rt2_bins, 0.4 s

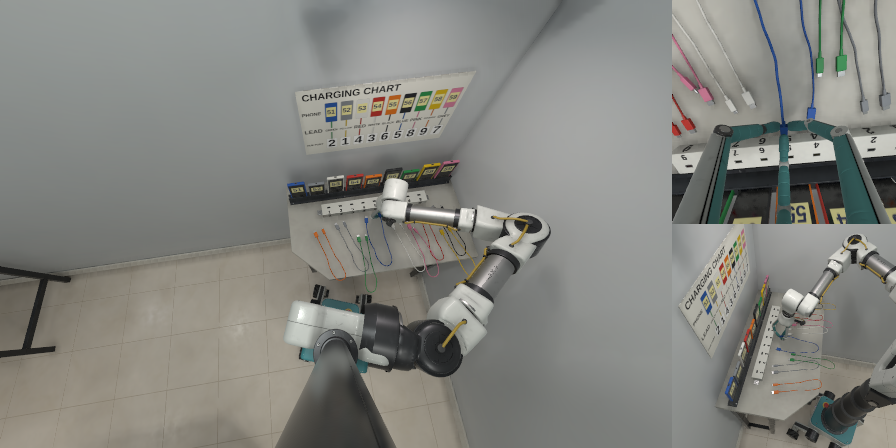R 508 -96 63, 14 4 -99, 28 96 8, 11, tips 0 -12 199, 10 6 199, -11 6 198. Base. Camera 37 5 1091, 35 7 -93, 20 -98 0

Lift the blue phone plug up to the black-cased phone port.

0 150 95 180 133 107 143 255 128 127 129 130 129 129 125 130 129 128 128 128
